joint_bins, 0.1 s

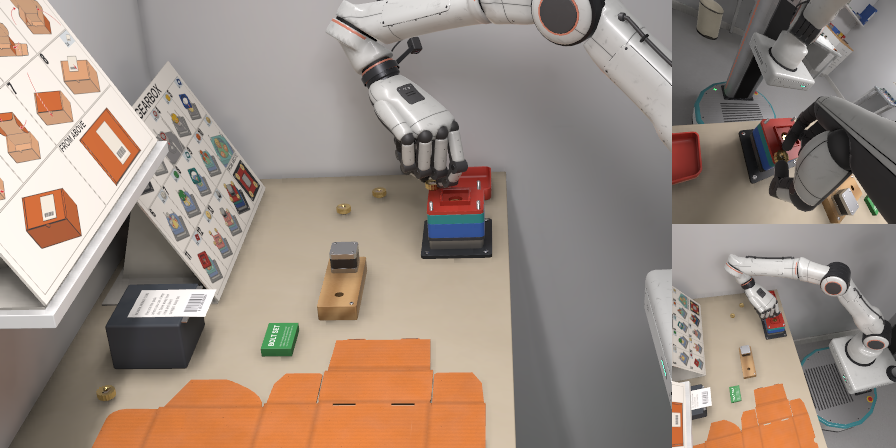R joints 33 43 64 -49 144 135, 512 -280 885, -3 3 -100, -71 71 4, 9, tips 24 44 155, 25 86 157, 9 64 91, -14 60 81, -32 59 74. Torso joints 405. Base. Camera 423 1433 1677, 13 -89 -44, -99 -11 -9

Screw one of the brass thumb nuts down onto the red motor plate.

119 123 136 113 118 102 26 128 128 128 128 129 128 128 128 131 128 127 130 128 128 129 128 128 128 128
